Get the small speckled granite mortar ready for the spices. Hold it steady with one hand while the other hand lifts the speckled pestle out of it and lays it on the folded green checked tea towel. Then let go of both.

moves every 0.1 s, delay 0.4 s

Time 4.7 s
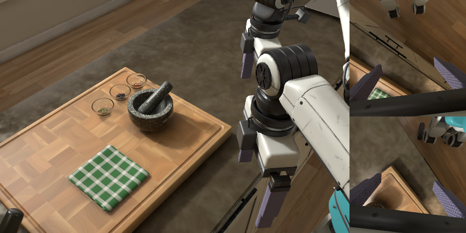C544 R549639413500600500506500400128e607581460 L535632338500600500506500400128e561574268

hold
R500502500 L500502500
R500507500e500507500 L500507500e500507500
R500515500e500515500 L500515500e500515500
R500521500e500520500 L500521500e500520500
R500525500e499523501 L500525500e499522499
R500524500e499523501 L500525500e499522499
R500521500e500521500 L500521500e500521500
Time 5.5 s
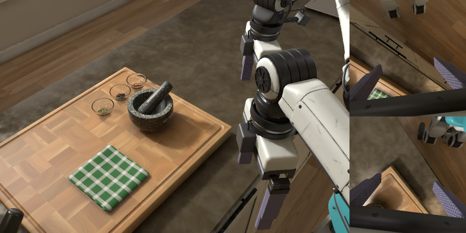C544 R549642413500600500506500400128e607584461 L535635338500600500506500400128e561578268

R500521500e500520500 L500520500e500521500
R500520500e500520500 L500520500e500520500
R500519500e500520500 L500519500e500520500
R500519500e500520500 L500519500e500520500
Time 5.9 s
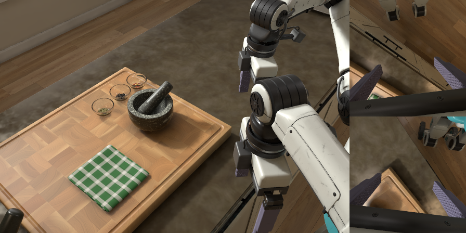C544 R549653413500600500506500400128e607594461 L535646338500600500506500400128e561587267

R500519500e500519500 L500519500e500520500
R500518500e500519499 L500519500e500519500
R500518500e500519499 L500518500e501519501
R500514500e501518498 L500514500e502518502
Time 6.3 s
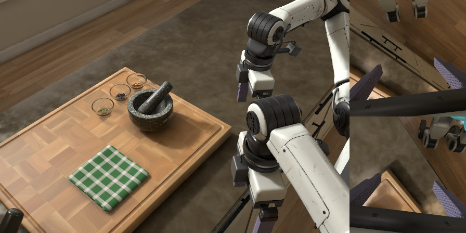C544 R549662413500600500506500400128e607603461 L535655337500600500506500400128e561596267

R500507500e501510498 L500507500e501511501
hold
hold
hold
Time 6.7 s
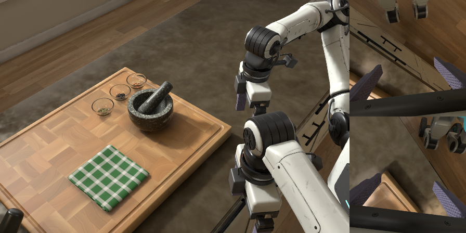C544 R549670413500600500506500400128e607612461 L535663338500600500507500400128e561605268

hold
R499501500500501500460 L500501501
R496500501500504500460 L498501505503497498500
R492499502500510501460 L496502510506494496500
R485498504499519502500 L492503518511489493500
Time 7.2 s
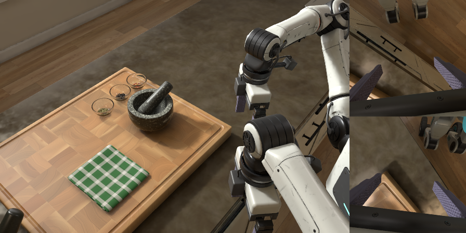C544 R549670413500600500506500400128e607612460 L535663338500600500506500400128e561606268

R478497506499526502460 L489503527516484491500
R475497507499530502460 L487503533519481489500
R473496506499532503460 L486503535520480488500
R473496507499533503460 L485503535520479488500e490519492
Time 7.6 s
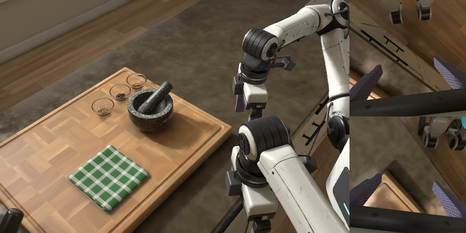C544 R547669414499600500495500400105e606610459 L534663341504600507513506401128e559609267

R473495507499533503474 L484503535520479488500e491520489
R474496507499533503500e489493491 L482502534521479488500e490522488
R474496507499533503500e486497494 L482502534521479488500
R473496508499533503500e484499495 L482503534521479488500
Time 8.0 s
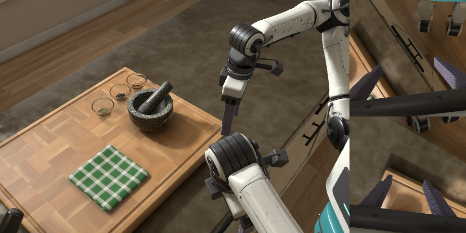C544 R535668417495600499450497413054e603604453 L528665355515592537544527414128e554617265

R473495508499533503500e483501496 L482502534521480488500
R473496508499533503500e481505499 L481502532520479488500
R474496508499533503500e481505498 L481503532520479488500
R474496508499533503500e481504496 L481503532521479488500
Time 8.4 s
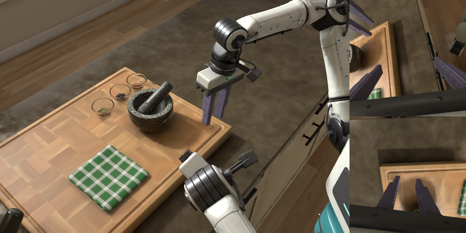C544 R524666420492600501414493449039e597601449 L521666371513573567574538444128e550627260

R474496508499533504500e480503494 L480504531521479488500
R474496508499533503500e480503492 L479504530521479489500
R474496508499533503500e479504491 L479505530520480489500
R475497507499531503500e479506492 L480505528519481489500
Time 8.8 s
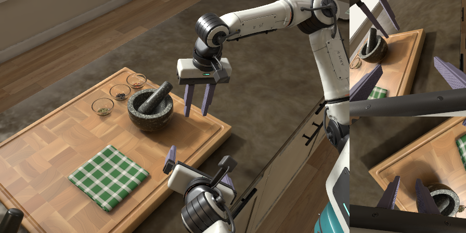C544 R512664424489599504401489497039e588603448 L512667385499547588593534483128e547637259

R478499507499528503500e481506493 L482504524518482490500
R485505506499519502500 L487503517513486493500
R492510504500509501500 L492502510508491496500
R497507502 L496501505504496498500
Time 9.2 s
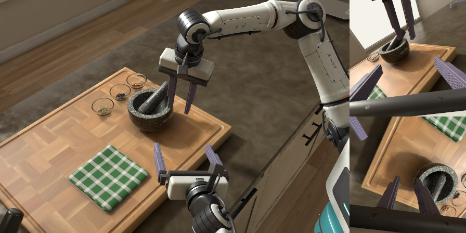C544 R500662427488599508412486546039e578605444 L503669398476520595597515521128e544644266

R499502500
R500500500500500501500
hold
R500500500
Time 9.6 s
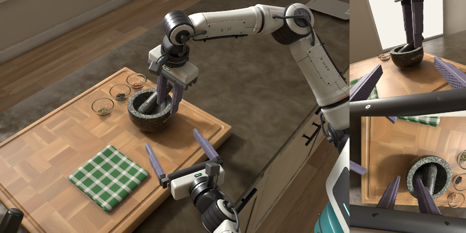C544 R495665429489599510426485566039e574606442 L498670405461507592592500539128e543648272

hold
R499502500
R499504500
R498506501
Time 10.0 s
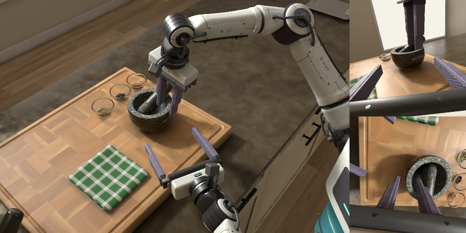C544 R494665429488599510426484566039e574606443 L498670405461507592592500539128e543648272

R498506501
R499505501
R500505501
R499505500
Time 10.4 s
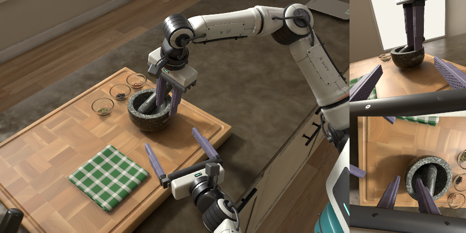C544 R494666429488599510426484566039e574607443 L498670405461507592592500539128e543648272

R499505500
R499505501
R499506501
R499506501
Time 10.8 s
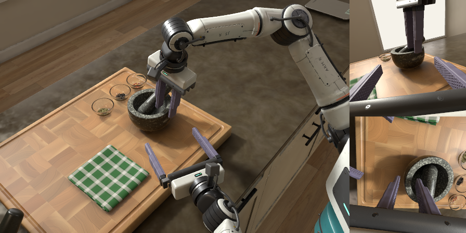C544 R494668430488599510426484566039e574607443 L498670405461507592592500539128e543648272

R500505501
R500505500
R500505500
hold
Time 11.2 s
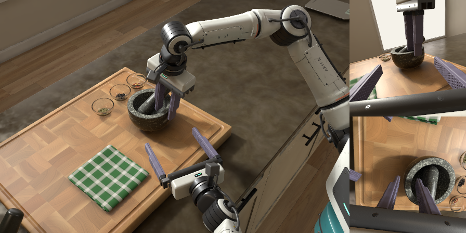C544 R493671430488599510426484566039e573608444 L498670405461507592592500539128e543648272

hold
hold
R499504501500500500461
R498508501
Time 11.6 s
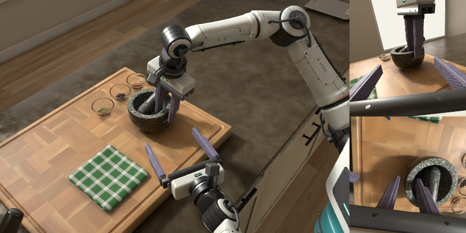C544 R493673430488599510426484566039e573609444 L498670405461507592592500539128e543648272

R499507501
R501503499
R503502494
R505502488
R508502482
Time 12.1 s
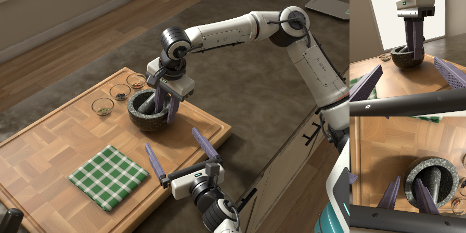C544 R493675430488599510426484566022e573609444 L498670405461507592592500539128e543648272

R509502480499499499517
R506502487
hold
hold
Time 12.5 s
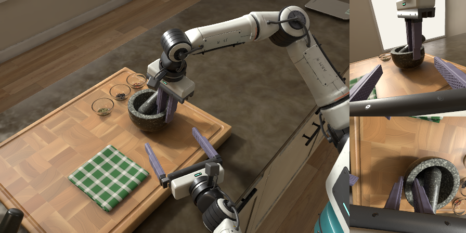C544 R494675428488599511427483566022e574608444 L498670405461507592592500539128e543648272

hold
R500500498
hold
R500500500
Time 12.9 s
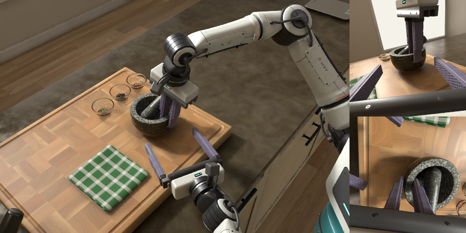C544 R495675425488599510427484566028e574608444 L498670405461507592592500539128e543648272

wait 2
R500499500
R501494499e500502502
R502487498e500503503
R502477499e500501501
R501468500500501500513e500495495 L499500501
